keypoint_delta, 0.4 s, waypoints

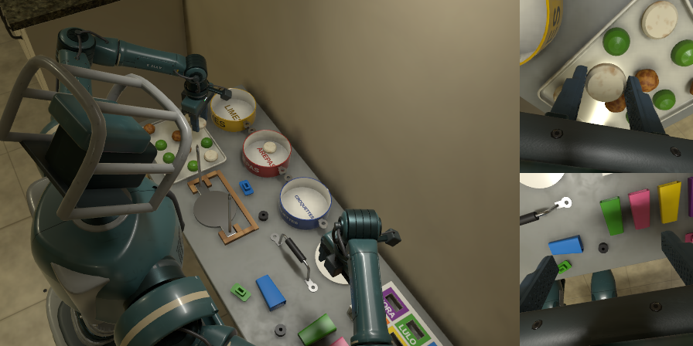R 206 968 461, 1 100 0, 50 0 -87, 110. L -132 1131 1038, 1 100 0, -41 0 -91, 41. Base. Camera 1214, 3 80 60, 100 -4 0

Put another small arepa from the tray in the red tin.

R500500500 L651494445510500501489501499 B500500500
